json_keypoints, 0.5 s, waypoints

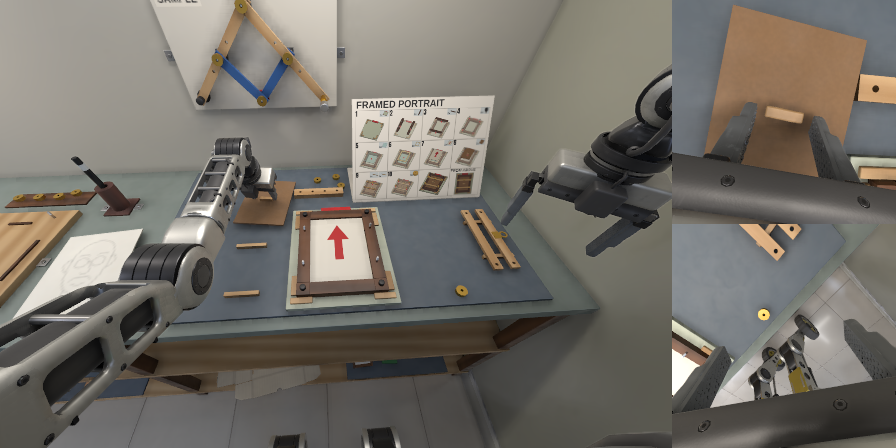R 349 -361 228, 0 0 -100, -57 -82 0, 110. L 668 173 55, 40 -5 -91, -13 -99 0, 52. Base. Head -3 48. Camera 119 -5 525, 67 -4 -74, -6 -100 0
{"right": {"points": [348.6, -361.4, 348.0, 386.3, -308.0, 228.3, 311.6, -414.4, 227.8]}, "left": {"points": [619.5, 179.2, 164.4, 663.1, 137.5, 54.6, 672.5, 208.6, 54.8]}, "base": [0.0, 0.0, 0.000], "head": [-0.060, 0.837]}

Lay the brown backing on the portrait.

{"right": {"points": [348.6, -361.8, 347.6, 386.3, -308.3, 227.8, 311.6, -414.7, 227.4]}, "left": {"points": [622.4, 179.8, 152.7, 665.0, 137.4, 42.8, 674.6, 208.5, 42.6]}}
